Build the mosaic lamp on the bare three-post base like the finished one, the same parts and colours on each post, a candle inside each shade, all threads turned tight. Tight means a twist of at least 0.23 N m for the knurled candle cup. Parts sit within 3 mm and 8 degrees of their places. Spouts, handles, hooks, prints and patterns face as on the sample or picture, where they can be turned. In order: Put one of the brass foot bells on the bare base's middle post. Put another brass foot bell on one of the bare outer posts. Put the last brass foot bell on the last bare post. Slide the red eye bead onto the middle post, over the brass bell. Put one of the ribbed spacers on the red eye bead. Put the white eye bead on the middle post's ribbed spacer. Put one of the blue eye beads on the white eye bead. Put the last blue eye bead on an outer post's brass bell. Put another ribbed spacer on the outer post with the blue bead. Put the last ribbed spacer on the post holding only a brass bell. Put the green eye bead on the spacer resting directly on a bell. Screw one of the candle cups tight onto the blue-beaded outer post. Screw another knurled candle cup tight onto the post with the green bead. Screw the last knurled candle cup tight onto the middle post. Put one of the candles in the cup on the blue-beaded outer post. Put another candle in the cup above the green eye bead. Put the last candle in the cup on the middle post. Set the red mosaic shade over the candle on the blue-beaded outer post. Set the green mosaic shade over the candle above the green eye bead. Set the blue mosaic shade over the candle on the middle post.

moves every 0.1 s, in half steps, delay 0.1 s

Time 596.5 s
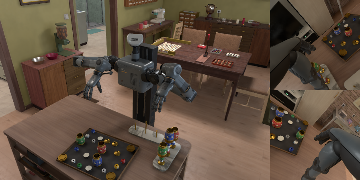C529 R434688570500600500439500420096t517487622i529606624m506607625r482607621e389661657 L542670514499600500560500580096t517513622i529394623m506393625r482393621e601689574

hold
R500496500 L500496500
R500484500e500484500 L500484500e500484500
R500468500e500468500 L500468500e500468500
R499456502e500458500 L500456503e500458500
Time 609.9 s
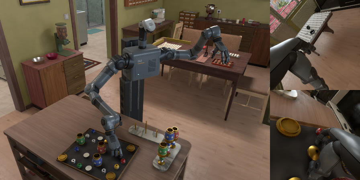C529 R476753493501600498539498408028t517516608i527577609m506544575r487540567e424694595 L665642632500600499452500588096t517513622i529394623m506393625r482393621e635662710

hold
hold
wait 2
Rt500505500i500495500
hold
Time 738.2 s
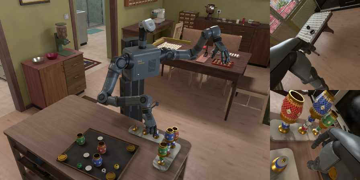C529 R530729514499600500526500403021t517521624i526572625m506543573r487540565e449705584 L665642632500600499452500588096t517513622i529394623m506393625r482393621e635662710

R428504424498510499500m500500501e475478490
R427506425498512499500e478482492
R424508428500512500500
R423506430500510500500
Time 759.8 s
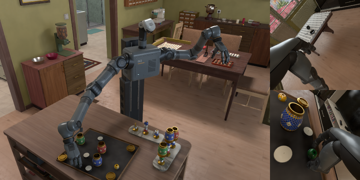C529 R419748470500600500546500411023t517519623i526574625m506543575r487540567e434680571 L665642632500600499452500588096t517513622i529394623m506393625r482393621e635662710

hold
Rt500503500i500496500
R500500500t500503500
Rt500503500i500496500
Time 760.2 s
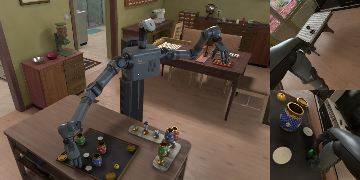C529 R419748470500600500546500411017t517524623i526570625m506543575r487540567e434680571 L666642632500600499452500588096t517513622i529394623m506393625r482393621e635662710

Rt500503500i500496500
Rt500504500
Ri500496500
Rt500502499i500498499
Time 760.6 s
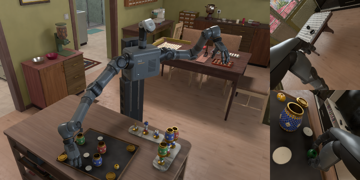C529 R419748470500600500546500411012t517527623i525566625m506543575r487540567e434680571 L666642632500600499452500588096t517513622i529394623m506393625r482393621e635662710

R500496500t501507498i499492498m500500497r500500497
R500482500t502513497i499488496
R503464503t502513497i499488496m500500497r500500497
R518446510500494500500t502514497i499487496m500500497r500500497e456488532
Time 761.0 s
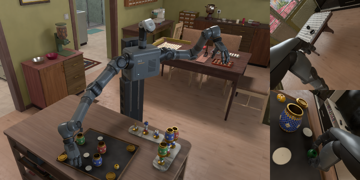C529 R419746470500600500546500411010t516528623i525564624m506544573r487540565e433680572 L665642632500600499452500588096t517513622i529394623m506393625r482393621e635662710

R537434517500488500500m500500497r500500497
R558434530500484500500m500500497r500500497
R577442539500480500500m500500497r500500497
R584454545501478498500
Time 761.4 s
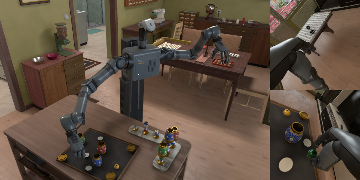C529 R427733473500600499553500415009t515529623i525564624m506544569r487540561e423677580 L665642632500600499452500588096t517513622i529394623m506393625r482393621e635662710

R589462549501476498500t504513497m500500497r500501497
R588468553501476498500
R585474557501476498500m500500497
R586478559501476498500m500501498r500501499
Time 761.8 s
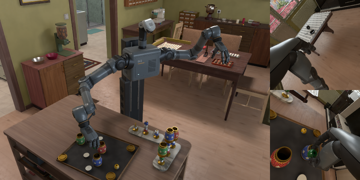C529 R446725484499600500567500426009t516529623i525564624m506544566r487541558e416676588 L665642632500600499452500588096t517513622i529394623m506393625r482393621e635662710

R584480561501476498500
R582482564501478498500
R582486567501478498500
R580488570500476497500
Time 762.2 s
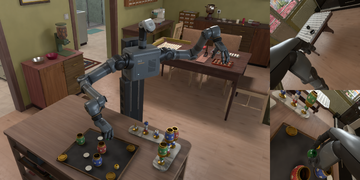C529 R467720500499600500580501440009t516529623i525564624m506545564r487542557e412676595 L665642632500600499452500588096t517513622i529394623m506393625r482393621e635662710

R577490573501476498500e490494515
R575494576501476498500
R571496578500476500500
R568496581500478500500
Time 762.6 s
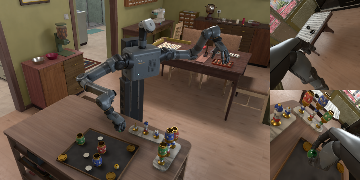C529 R484718516500600500590500456009t516529623i525564624m506545564r487542557e410675598 L665642632500600499452500588096t517513622i529394623m506393625r482393621e635662710

R567498583501478498500
R563502585501476498500
R560506585501476498500
R552510581501480498500
